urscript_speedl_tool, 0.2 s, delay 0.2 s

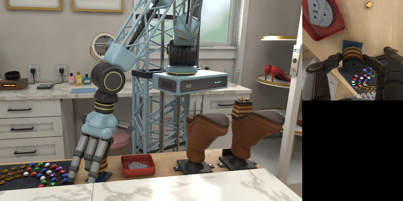R -168 380 705, -15 99 1, -25 -3 -97, 55, tips 0 -41 176, 30 98 175, 0 37 178, -30 99 175. Camera 436, 0 24 97, 100 -1 0

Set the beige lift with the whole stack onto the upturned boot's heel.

speedl(in_tool([0.007, -0.008, -0.185, -0.11, 0.02, -0.69]), a=5)
rq_move(188)
set_thumb([0.000, 0.000, 0.000])
set_index([0.000, 0.000, 0.000])
set_middle([0.000, 0.000, 0.000])
set_ring([0.000, 0.000, 0.000])
